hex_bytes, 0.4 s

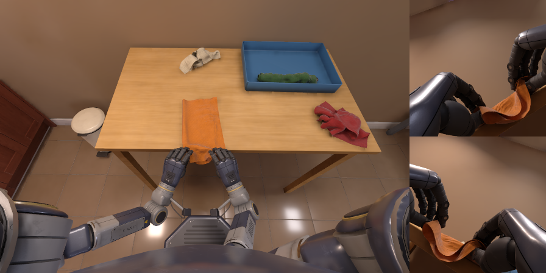R 30 641 291, -40 37 84, -16 -93 33, 0, tips 15 45 122, 20 57 125, 4 55 124, -12 51 122, -27 53 109. L -60 642 293, 39 36 85, -15 93 -33, 0, tips 16 -44 122, 21 -58 125, 4 -58 125, -13 -52 122, -28 -55 109. Base. Head 0 60. Camera 1521, 0 87 50, 100 0 0

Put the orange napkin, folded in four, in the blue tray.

79D9B57998E982D7EAFFF8008008008008008008008008008007F18008008008007876607806F6861821FFF800800800800800800800800800800800800800800800800800800800800
